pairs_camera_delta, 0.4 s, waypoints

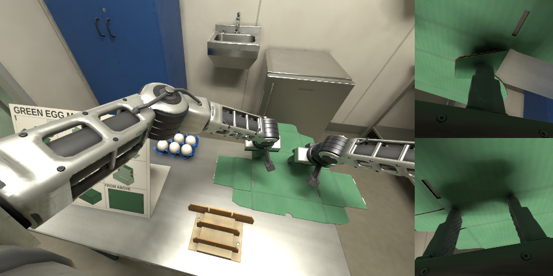R 350 91 632, 8 29 95, -98 -12 12, 60. L 201 47 649, 19 30 93, -98 -3 21, 0. Base. Head 16 45. Camera 528, 0 -71 -70

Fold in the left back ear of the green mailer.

R: position x=+28 y=-16 z=-2 rotation rx=-0.3 ry=-0.1 rz=+0.1 grip=-57 | L: position x=+6 y=+15 z=+15 rotation rx=-0.3 ry=+1.0 rz=-0.5 | base forward=+0 left=+0 turn_left=+0.0
